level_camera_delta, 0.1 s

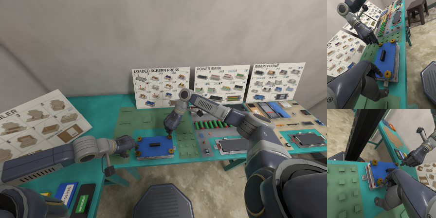R 53 584 329, -4 100 4, -63 1 -77, 17, tips 15 22 124, 16 64 124, 7 44 74, -10 40 66, -21 39 59. L -165 572 200, 0 100 0, -77 0 -64, 21, tips 15 -22 125, 16 -73 125, 6 -43 74, -10 -40 66, -21 -39 60. Base. Camera 666, 0 76 65, 100 0 0

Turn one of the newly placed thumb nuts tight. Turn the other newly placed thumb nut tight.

R497502498500500500509t500500500i497519502m500500500r500500500l500500500 L516496503499500500501i500501500m500500499r500500500l500500500 B500500500
